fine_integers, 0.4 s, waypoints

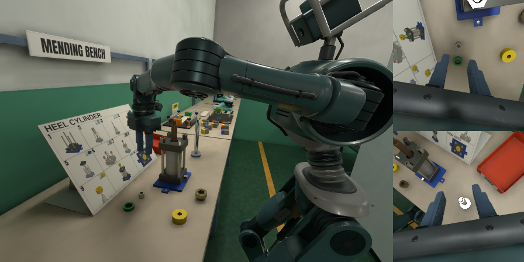R 459 -233 316, 45 45 -77, 71 -70 0, 46. L 552 145 175, 0 1 -100, -93 37 0, 32. Base. Camera 255 674 430, 22 -93 -30, -97 -24 5
45893,-23283,31632,-25255,-10521,-9098,4578,55226,14479,17460,-17628,25919,94,3205,0,0,0

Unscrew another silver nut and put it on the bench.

45876,-23281,31637,-25255,-10522,-9100,4578,53981,8578,24416,-10647,29515,172,3205,-9,4,0
